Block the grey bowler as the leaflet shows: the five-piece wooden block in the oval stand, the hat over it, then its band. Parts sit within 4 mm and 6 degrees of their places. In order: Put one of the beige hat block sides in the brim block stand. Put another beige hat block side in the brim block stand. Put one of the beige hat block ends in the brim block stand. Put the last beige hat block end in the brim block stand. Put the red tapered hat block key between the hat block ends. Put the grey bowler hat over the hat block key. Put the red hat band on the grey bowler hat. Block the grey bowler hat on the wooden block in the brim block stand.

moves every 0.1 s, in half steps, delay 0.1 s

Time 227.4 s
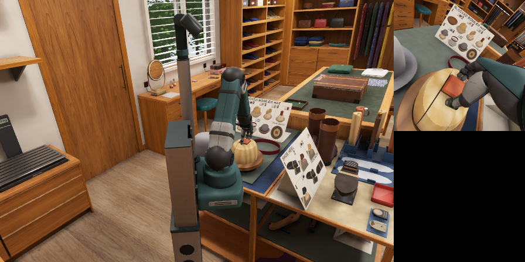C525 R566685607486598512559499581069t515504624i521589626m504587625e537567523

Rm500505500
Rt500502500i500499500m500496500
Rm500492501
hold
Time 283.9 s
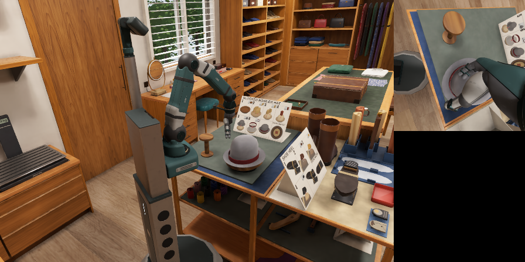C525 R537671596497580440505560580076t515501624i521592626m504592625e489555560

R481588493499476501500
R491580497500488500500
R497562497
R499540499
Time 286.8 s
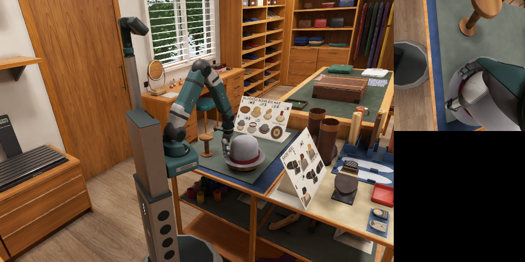C525 R536699591506580440492560580076t515501624i521592626m504592625e503564571

R480416503
R468414508
R455418513
R447422516
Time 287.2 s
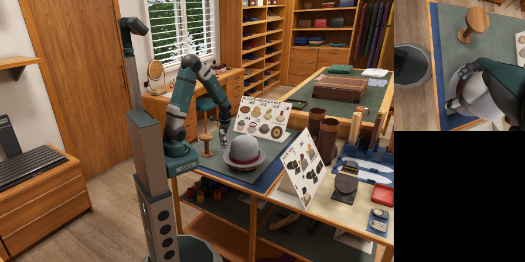C525 R532682591507580441492560580076t515501624i521592626m504592625e490556562

R447430516
R452438513
R465454511
R476468508
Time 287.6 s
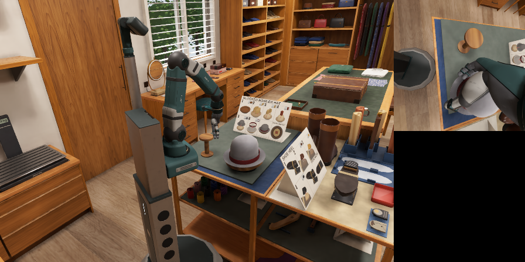C525 R521666595507580441492560580076t515501624i521592626m504592625e477551552

hold
R497496500
R500500500
hold
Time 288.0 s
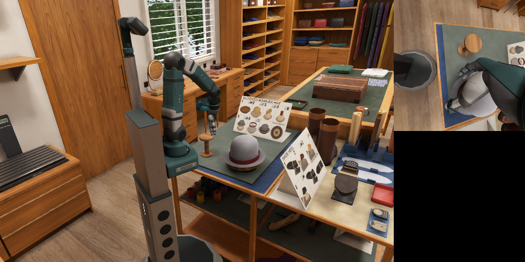C525 R518662596506580440492560580076t515501624i521592626m504592625e474551550

hold
hold
hold
hold
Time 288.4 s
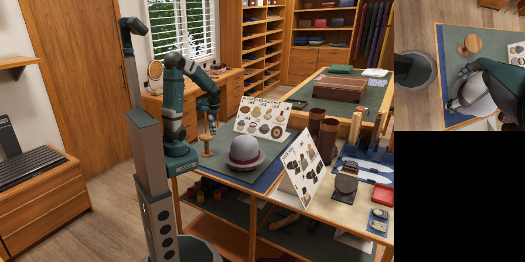C525 R518662596506580440492560580076t515501624i521592626m504592625e474551550

hold
hold
hold
hold
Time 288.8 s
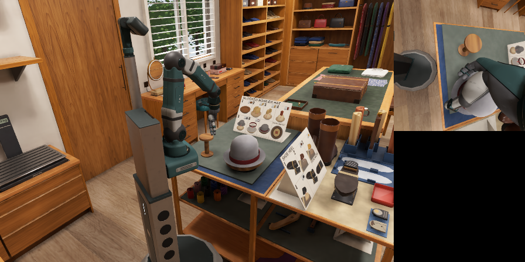C525 R518662596506580440492560580076t515501624i521592626m504592625e474551550

done
